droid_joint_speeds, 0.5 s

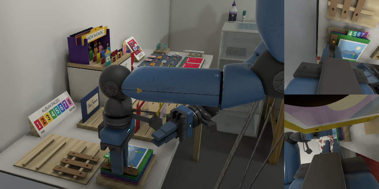R joints -45 -5 56 132 -42 -59, 295 159 70, 25 96 -13, 5 -15 -99, 13. L joints 20 -16 103 0 -87 -5, 317 302 59, 0 0 -100, 26 -97 0, 17. Torso joints 830. Base. Camera -43 731 509, 51 -75 -42, -82 -57 0

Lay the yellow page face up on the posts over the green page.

[0.01, -0.02, 0.05, -0.04, 0.00, 0.01, 0.86, 0.00, 0.00, 0.04, 0.00, -0.03, -0.01, 0.66, 0.000, 0.000, 0.000, 0.000]
